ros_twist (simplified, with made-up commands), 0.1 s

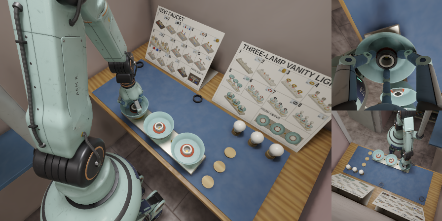R 269 172 97, -1 0 -100, 70 -71 0, 56, tips 0 -36 146, 31 18 146, -32 18 147. Base. Camera 41 -279 743, 39 42 -82, 69 -72 -4

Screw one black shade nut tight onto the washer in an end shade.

twist: {linear: {x: 0.000, y: 0.000, z: 0.000}, angular: {x: 0.03, y: 0.04, z: 2.07}}
gripper: {position: 0.057}
thumb: {thumb_x: 0.000, thumb_y: 0.000, thumb_z: 0.000}
index: {index_x: 0.000, index_y: 0.000, index_z: 0.000}
middle: {middle_x: 0.000, middle_y: 0.000, middle_z: 0.000}
cmd_vel: {linear: {x: 0.000, y: 0.000}, angular: {z: 0.00}}
